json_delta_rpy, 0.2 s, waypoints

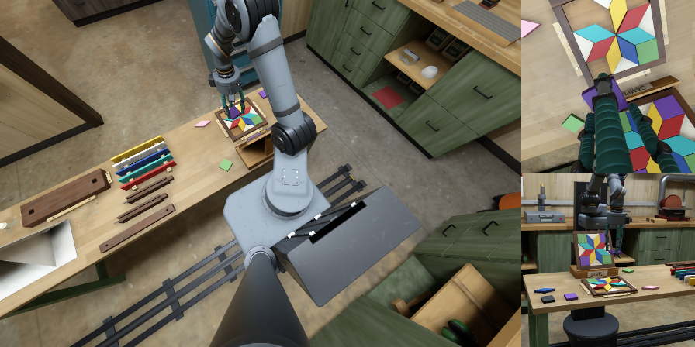R 539 -55 183, -2 -1 -100, 41 -91 0, 64. Base. Camera -13 139 839, 31 -19 -93, -52 -85 0

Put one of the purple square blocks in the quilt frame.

{"arm": {"position": {"x": 2.7, "y": 4.0, "z": -61.1}, "rotation": {"roll": 0.2, "pitch": -0.7, "yaw": -4.0}, "grip": 0.44}}
